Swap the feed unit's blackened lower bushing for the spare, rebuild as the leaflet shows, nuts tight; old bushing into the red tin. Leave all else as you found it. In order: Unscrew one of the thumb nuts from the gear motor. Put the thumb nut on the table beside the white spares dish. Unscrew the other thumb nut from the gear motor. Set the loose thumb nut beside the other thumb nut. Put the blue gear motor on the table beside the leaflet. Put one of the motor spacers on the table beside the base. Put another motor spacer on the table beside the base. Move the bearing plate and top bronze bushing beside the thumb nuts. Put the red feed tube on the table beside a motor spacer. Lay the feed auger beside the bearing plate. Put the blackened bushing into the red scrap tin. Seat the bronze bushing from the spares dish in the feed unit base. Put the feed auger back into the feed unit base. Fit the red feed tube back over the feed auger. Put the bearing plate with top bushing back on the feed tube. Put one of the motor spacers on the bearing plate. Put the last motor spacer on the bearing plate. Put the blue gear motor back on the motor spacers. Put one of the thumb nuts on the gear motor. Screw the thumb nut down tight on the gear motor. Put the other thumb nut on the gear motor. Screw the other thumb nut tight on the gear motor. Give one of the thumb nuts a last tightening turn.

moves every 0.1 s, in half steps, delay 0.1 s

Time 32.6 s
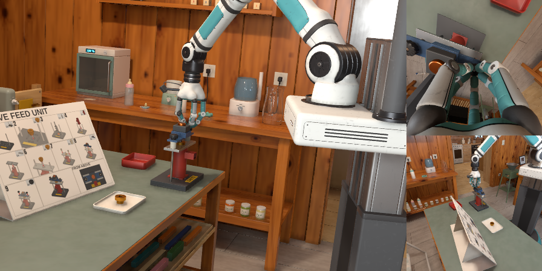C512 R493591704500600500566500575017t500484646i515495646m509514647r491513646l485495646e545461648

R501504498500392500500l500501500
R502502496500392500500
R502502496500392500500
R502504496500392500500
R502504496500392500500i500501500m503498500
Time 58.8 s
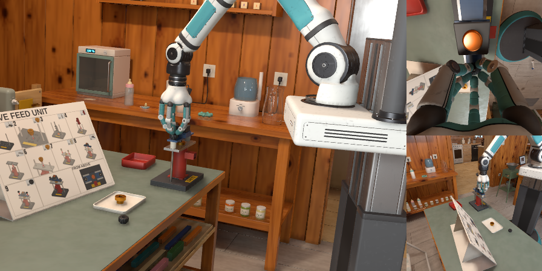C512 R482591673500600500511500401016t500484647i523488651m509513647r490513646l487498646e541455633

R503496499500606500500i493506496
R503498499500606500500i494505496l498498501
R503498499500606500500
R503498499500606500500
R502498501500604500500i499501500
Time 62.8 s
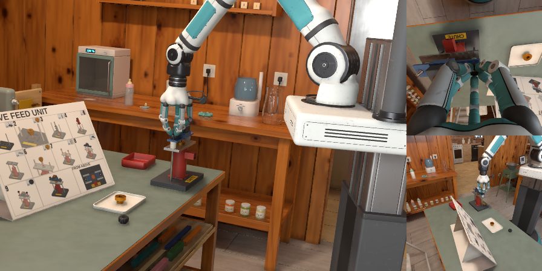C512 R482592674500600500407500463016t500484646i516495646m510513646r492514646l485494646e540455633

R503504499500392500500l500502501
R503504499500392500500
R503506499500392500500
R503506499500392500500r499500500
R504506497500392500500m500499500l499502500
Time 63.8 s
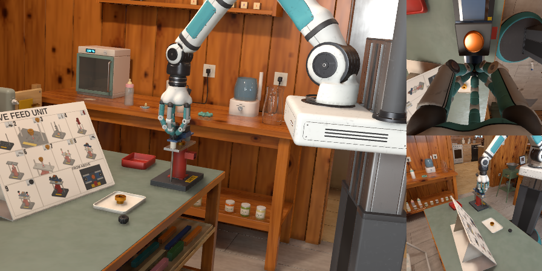C512 R482591674500600500527500404017t500484647i515496647m509513647r491514647l485495647e540455633

Rl499502499
R503502499m501499499
R503494499i499499500r498498500
R503490499500522500500m501500500
R503490499500564500500i500501500l501499500
R503496499500594500500m500501501r501501500
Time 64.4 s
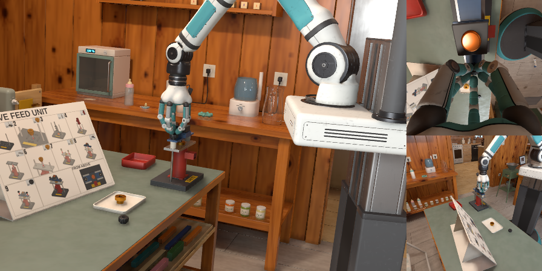C512 R482590673500600500506500400016t500484647i515494646m510513646r489512647l484497646e541455633

R503498499500604500500
R503498499500606500500
R503498499500606500500
R502498501500606500500
R502498501500606500500
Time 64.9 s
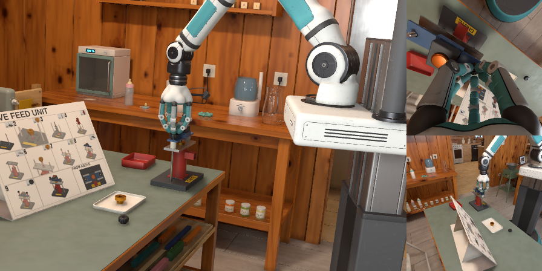C512 R482590673500600500420500440017t500484647i515495646m510513647r491513647l485495646e541455633

R503498499500606500500
R503498499500606500500
R501498498500606500500
R500498500500606500500
R502500501500604500500
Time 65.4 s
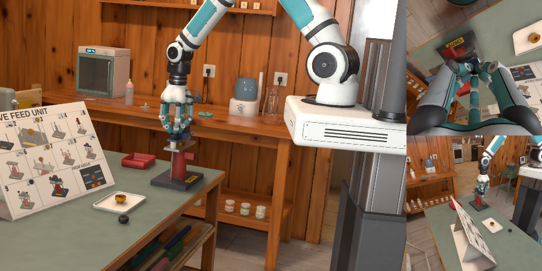C512 R482590673500600500406500533017t500484647i515495646m510513647r491513647l485495646e541455633

R503500499500604500500
R503498499500606500500
R503498499500606500500
R502498501499606502500
R503498499499606502500
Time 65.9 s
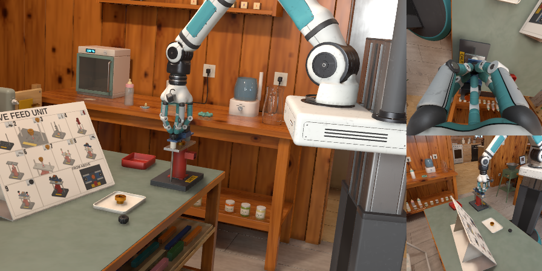C512 R482590673500600500476500597017t500484647i515495646m510513647r491513647l485495646e541455633

R503498499500606500500
R501498498500604500500
R500498500500604500500
R502498501500606500500
R503498499500606500500
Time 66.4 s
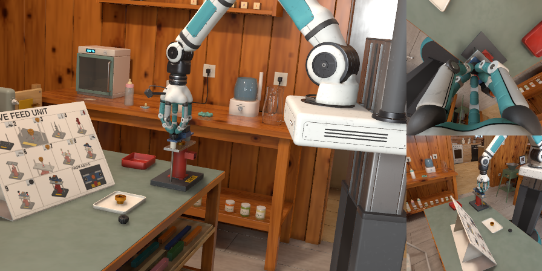C512 R482590674500600500567500574017t500484647i515495646m510513647r491513647l485495646e541455633

R503502499500586500500
R503510499500544500500
R503512499500492500500
R503506499500440500500
R503506499500406500500
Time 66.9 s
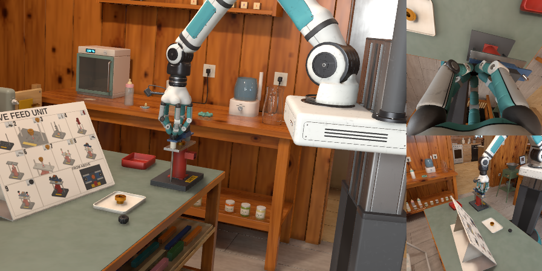C512 R482591674500600500581500559017t500484647i514497645m510513647r490513647l484495646e540455633

R504504497500394500500i501498502
R504504497500392500500i502498502
R504504497500392500500i502497502
R504506497500392500500
R504506497501392498500i503496502l501500500
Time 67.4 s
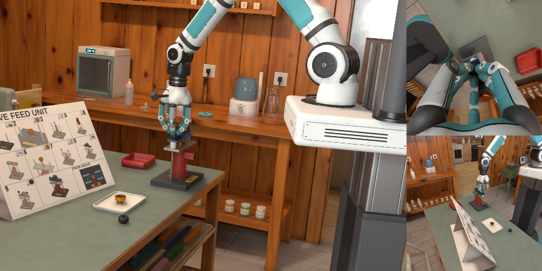C512 R482591674499600500496500600017t500484647i514497645m510513647r490513647l484495647e541455633

R505506498501392498500
R505506498499392497500i503495503
R505506498499392497500
R505506498500392500500i504494503
R505506498500392500500i504494503
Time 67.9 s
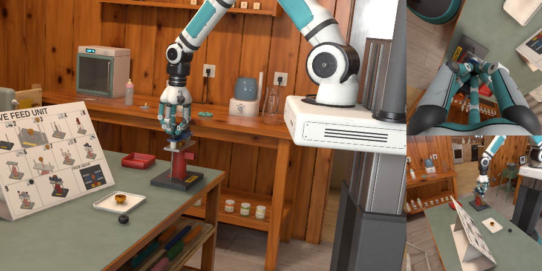C512 R482591673499600500415499552017t500484647i514497646m510513647r491513647l484495647e541455633

R505506498501392498500
R504506500501390498500i505494504
R504506500500390500500i505493504
R504506500500392500500
R506508501500392500500
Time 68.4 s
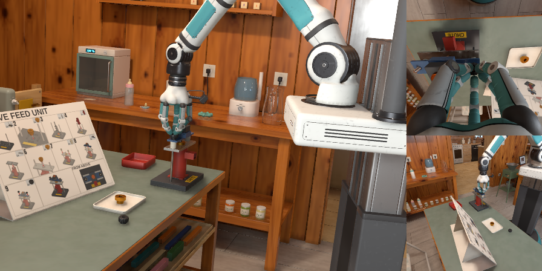C512 R482591673500600499409499458017t500484647i514496646m510513647r491513647l485495647e540455633

R506508501502392501500i505493503
R506508501502392501500i506493503
R504508500502392501500
R504508502500392500500i506492504
R504506502500392500500i507492504
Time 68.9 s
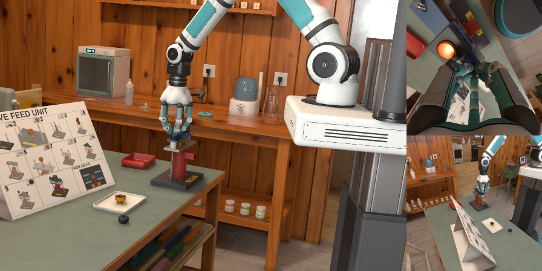C512 R482591673500600499485499401017t500484647i514496646m510513647r491513647l485495647e540455633

R504506502502408501500
R502506501502448501500i507492505
R502506501500482500500
Ri508491505
hold
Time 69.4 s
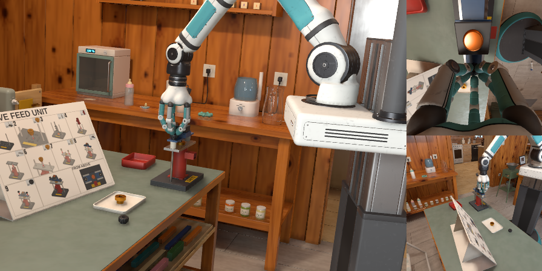C512 R482591673500600500527500404017t500484647i514496646m510513647r491513647l485495647e540455633

R502504501
R502498501
R504492502499514502500i509492505
R504494502499554502500i504498501
R503494499500590500500i496505498
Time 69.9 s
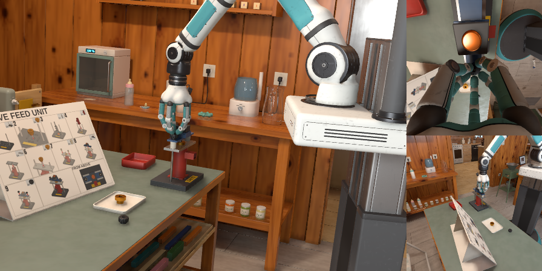C512 R482590674500600500500500400017t500484647i521488650m510513647r491513647l485495647e541455633

R503496499500604500500i494507496
R503498499500606500500
R503500499500606500500i497503498
R500498500500606500500t500501500
R500498500500604500500
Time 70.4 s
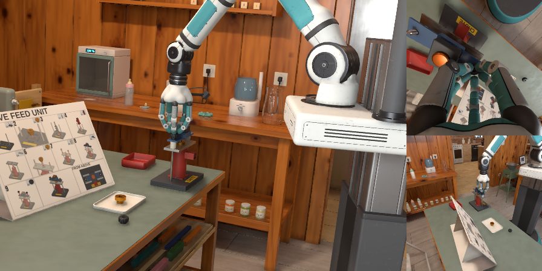C512 R482590674500600500417500445017t500484647i516495647m510513647r491513647l485495647e541454633

R503498499500604500500
R503500499500606500500
R503498499500606500500
R503498499500606500500
R502498501500606500500
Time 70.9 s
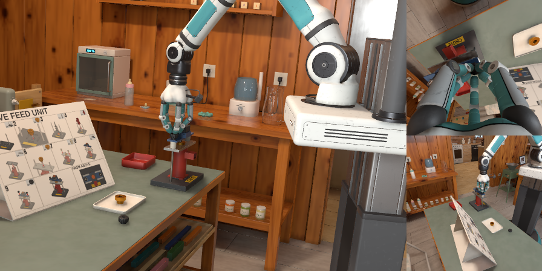C512 R483590673500600500404500529016t500484647i515495647m510513647r491513647l485495647e541454633

R502498501499606502500
R503498499499606502500
R503498499500606500500
R501500498500604500500
R501500498500604500500
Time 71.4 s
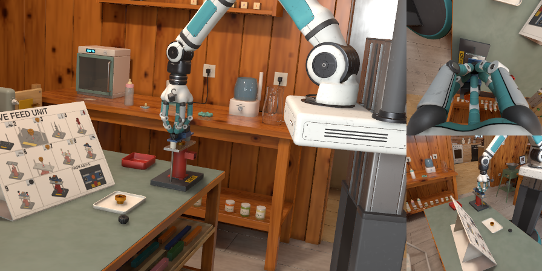C512 R482590673500600500472500596016t500484647i515495647m510513647r491513647l485495647e541455633

R503498499500606500500
R502498501500606500500
R502498501500606500500
R503498499499606502500
R503498499499606502500
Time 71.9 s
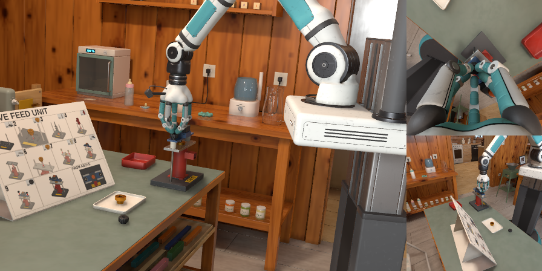C512 R482590673500600500572500570016t500484647i515495647m510513647r491513647l485495647e541455633

R503500499500592500500
R502508501500552500500
R501512498500504500500
R503508499500450500500
R504506497500410500500
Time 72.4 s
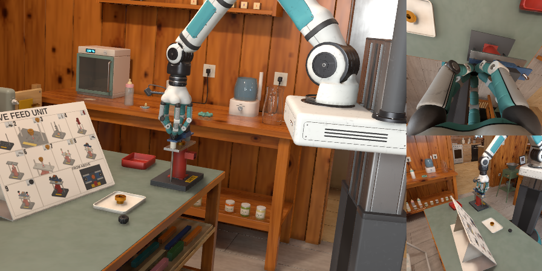C512 R482591674499600500577500563016t500484647i515497646m510513647r490513647l484494647e541455633

R504506497500394500500
R504506497501392498500i501498501
R505506498501392498500i501497502
R504506500498392499500
R504506500498392499500i501496502r500499499l501502499
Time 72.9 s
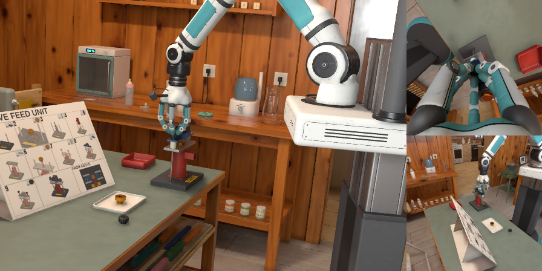C512 R482591674499600500490500600017t500484647i514497646m510513647r490513647l484494647e541455633

R505506498500392500500i502496502
R505506498501392498500i502496502l501503499
R505506498501392498500
R505506498500392500500i502496502
R504506500500392500500r500500501l502502499
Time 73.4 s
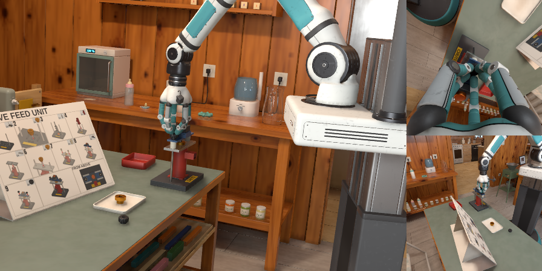C512 R482591673499600500417500556016t500484647i514496646m510513647r490513646l484495647e541455633

R504506500501390498500i503495503
R504506500501390498500
R504506500500392500500
R504508500502392501500l503501499
R504508500502392501500i504495503
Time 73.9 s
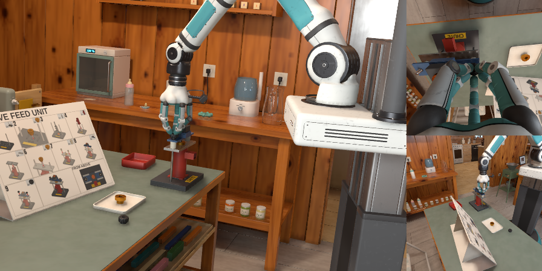C512 R482591673500600499408499461016t500484647i515496646m510513647r490513647l484496647e541455633

R504508500502392501500
R504508502500392500500
R504508502500392500500l503501498
R504508502502392501500i504494502
R504508500502390501500l503500498
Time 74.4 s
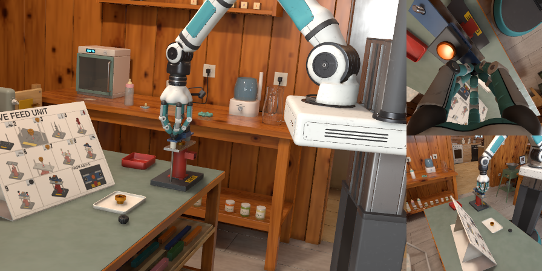C512 R482591673500600500481500402016t500484647i515496646m510513647r490513647l484496647e541455633

R503508499500400500500i504493503
R503508499500440500500l504499498
hold
hold
R502506501499498502500l504500499
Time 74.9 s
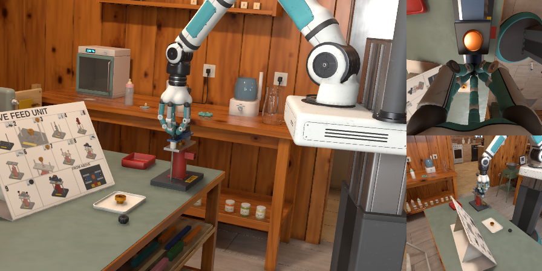C512 R482591673500600500526500404016t500484647i515495646m510513647r490513647l484495646e540455633

R502500501i505493504
R504492502499506502500l504500499
R504492502500542500500
R502494501500582500500i499503498l499500500
R503498499500600500500i497505497
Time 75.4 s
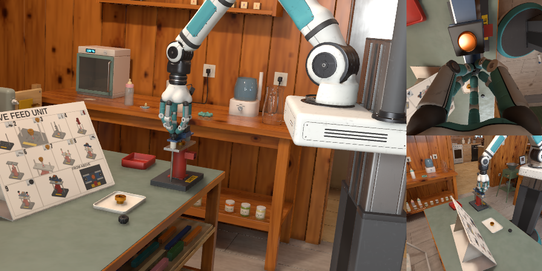C512 R482590674500600500496500400016t500484647i519490649m510513647r490513647l488495646e541455633

R503498499500604500500i497505498l497500501
R503498499500606500500i498503499
R501498498500606500500
R501498498500606500500
R503498499500606500500
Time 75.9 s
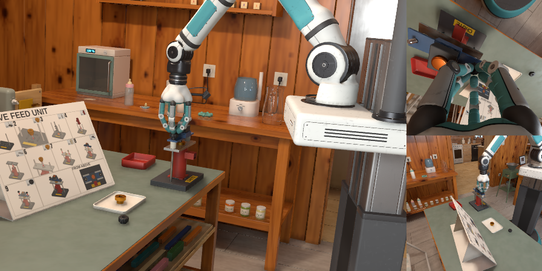C512 R482590673500600500410500457016t500484647i516495647m510513647r490513647l485495647e541454633

R502500501500606500500
R502500501500604500500
R503498499500604500500
R503498499499606502500
R503498499499606502500
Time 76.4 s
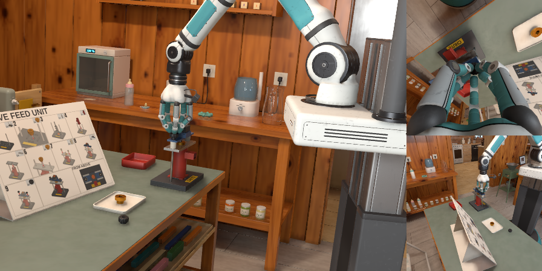C512 R482590673500600500409500542016t500484647i516495647m510513647r490513647l485495647e541454633

R502498501500606500500
R500498500500606500500
R501500498500606500500
R503500499500606500500
R503498499500604500500
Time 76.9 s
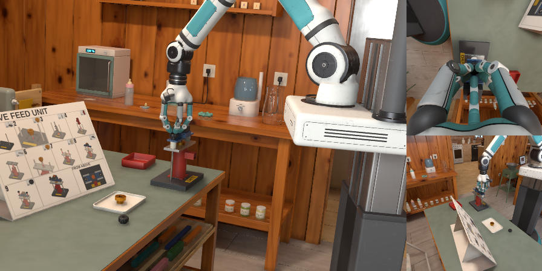C512 R482590673500600500485500599016t500484647i516495647m510513647r490513647l485495647e541455633

R503498499500604500500
R503498499500606500500
R503498499500606500500
R502498501500606500500
R502498501500600500500
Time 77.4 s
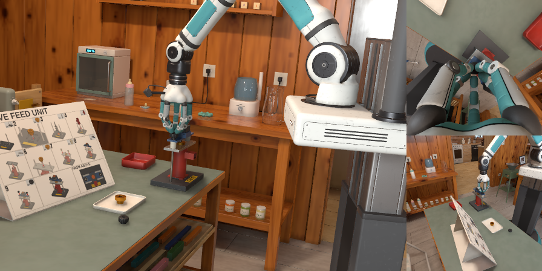C512 R482590673500600500574500567016t500484647i516495647m510513647r490513647l485495647e541455633

R503506499500566500500
R503512499500522500500
R501510498500466500500
R503504499500418500500t500499500r501500499
R503504499500396500500
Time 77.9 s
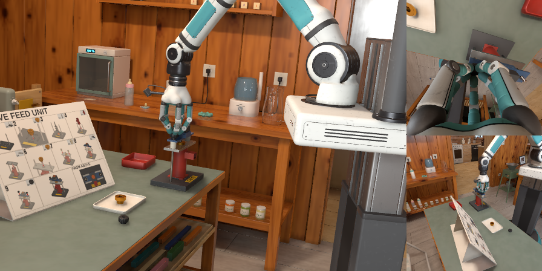C512 R482591674500600500575500566016t500485646i515496647m509514647r490513647l485495647e540455633

R503504499499392502500i500499500
R504504497499392502500m500499500
R504504497500392500500
R503504499500392500500m500498499
R503504499500392500500i499498500
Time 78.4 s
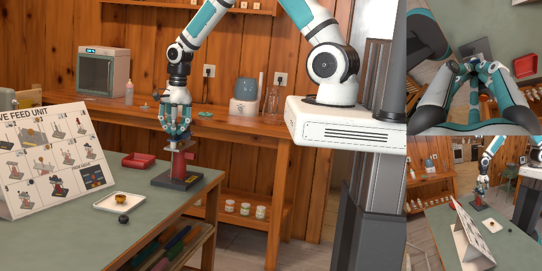C512 R482591674500600500486500599016t500484646i516496646m509514647r491513646l485494646e541455633

R504504497500392500500m501498499l500501500
R504504497500392500500i499498500
R503504499500392500500t500500501l500502500
R503504499500392500500i499498500
R503504499500392500500l499502500
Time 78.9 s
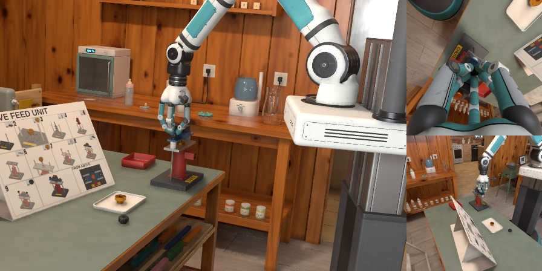C512 R482591674500600500410500544016t500484647i515495646m510512646r491513646l485494646e541455633

R503506499500392500500i499498500
R503506499500392500500m499500500
R503506499500390500500t500499500r500500501
R503506499500390500500
R503506499500392500500l500501501
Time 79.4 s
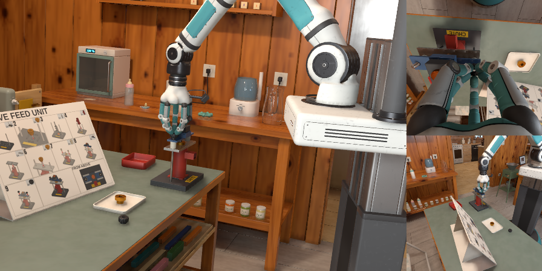C512 R482591673500600500414500449016t500484647i515495646m510513646r490513647l485496646e540455633

R504506500500392500500l500500501
R504506500500392500500
R504506500500392500500
R504506500500392500500i499499500r500501500
R504506500500394500500
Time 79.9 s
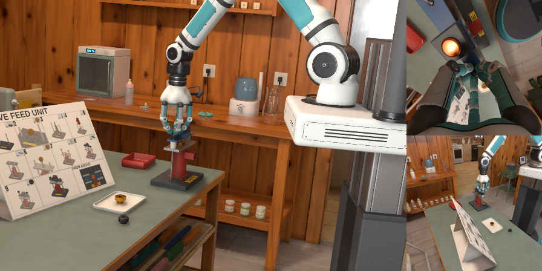C512 R482591673500600500505500400016t500484647i515495647m509513646r490512647l485496647e541455633

R504506500500428500500
R503506499500468500500l499499500
Rr501501500
Rm501500500
hold
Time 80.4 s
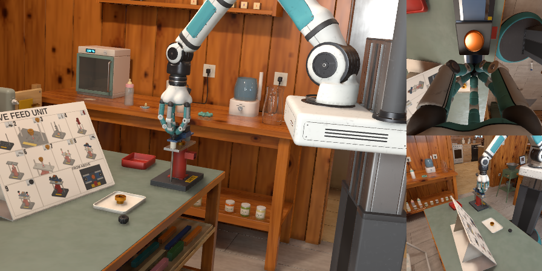C512 R482591673500600500527500404016t500484647i515495646m509513646r490513646l485496646e541455633

R503500499l499499501
R503492499500502500500
R503490499500534500500
R503492499500576500500i500501500l501500500
R504496500500600500500m499500500r499500500
R502498501500606500500
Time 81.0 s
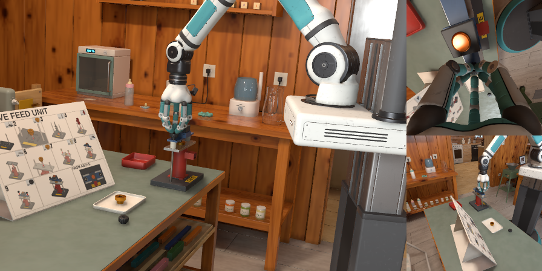C512 R482590673500600500481500402017t500484647i515495647m510513646r491513646l484495647e541454633

R502498501500606500500
R503498499500604500500
R503498499500604500500
R501498498500606500500
R501500498500606500500
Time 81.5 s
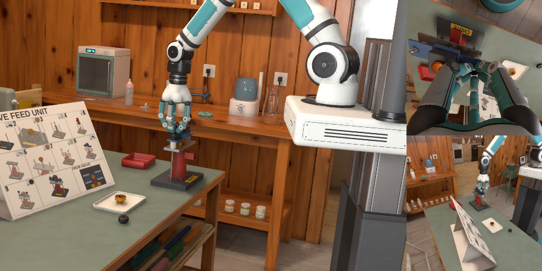C512 R482590673500600500408500462017t500484647i515495647m509513646r490513646l485495647e541454633

R503500499500606500500
R502498501500606500500
R502498501500606500500
R503498499500606500500
R503498499500606500500
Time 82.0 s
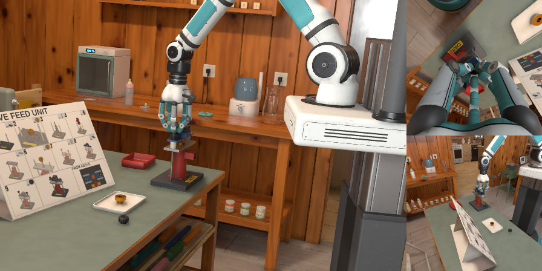C512 R483590673500600500417500556017t500484647i515495647m509513646r490513646l485495647e541454633

R502498501500604500500
R502498501500604500500
R503498499499606502500
R501498498499606502500
R503498499500606500500
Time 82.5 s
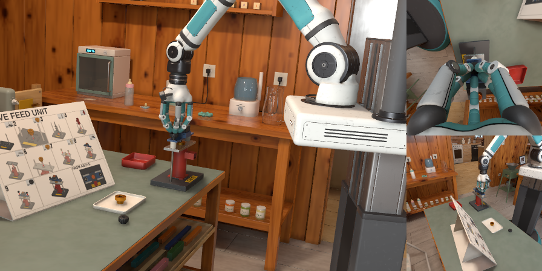C512 R482590673500600500501500600017t500484647i515495647m509513646r490513646l485495647e541454633

R503500499500606500500
R503500499500606500500
R503498499500606500500
R500498500500604500500
R500504500500574500500
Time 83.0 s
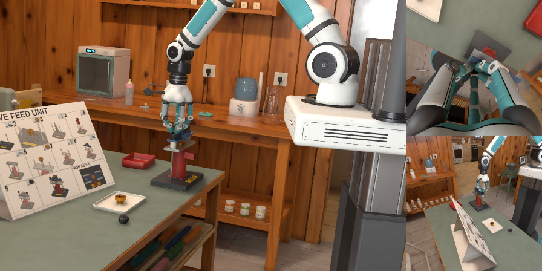C512 R482590673500600500587500548017t500484647i515495647m509513646r490513646l485495647e541454633

R503510499
R503510499500474500500
R504506497500426500500l500500499
R504506497500400500500i501499501
R505506498500394500500i501498501
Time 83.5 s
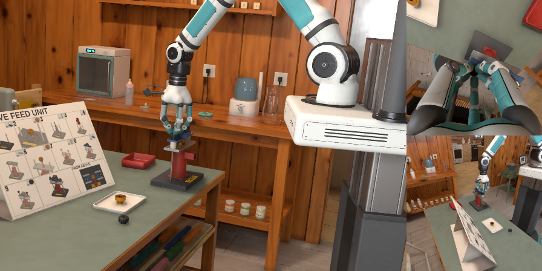C512 R482591674499600500564500577017t500484647i514497646m509513646r490514647l484494647e541455633

R505506498500392500500
R505506498501392498500i502497502l501502500
R505506498501392498500i502496502
R505506498499390497500
R504506500498390499500l501502499
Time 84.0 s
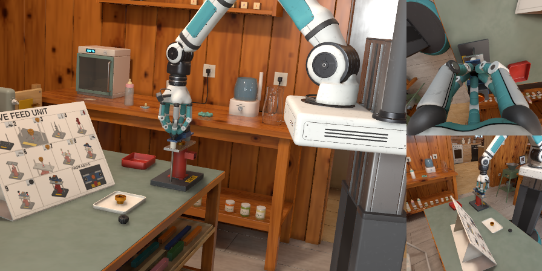C512 R482591673500600500461500592017t500484647i514497646m509513646r490514647l484494647e541455633

R504506500500392500500i502495502l501502499
R504506500500392500500i503495503
R504506500501392498500l502502499
R504506500501392498500l502502499
R505508498500392500500
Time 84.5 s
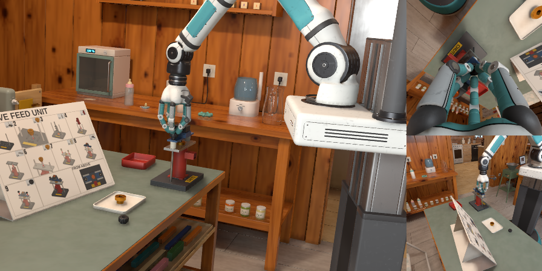C512 R482591673500600499404500529017t500484647i515496646m509513646r490514647l484495647e541455633

R505508498502392501500i503495503
R504508500502392501500
R504508500501390498500l503501499
R504508502501390498500i504495503
R504508502502392501500i504494503
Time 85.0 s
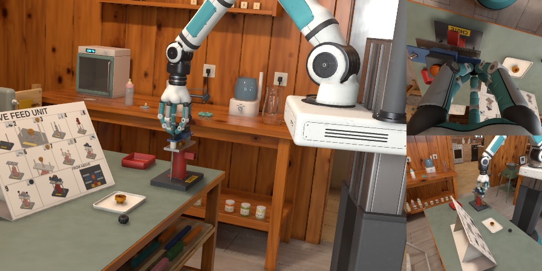C512 R482590673500600499423500436017t500484647i514496646m509513646r490514647l484496647e541455633

R504508500501392503500i504494503l503501499
R504508500500392500500i504494503l503500499
R504508502500392500500
R502508501500392500500l504500498
R502508501501418503500i504494503
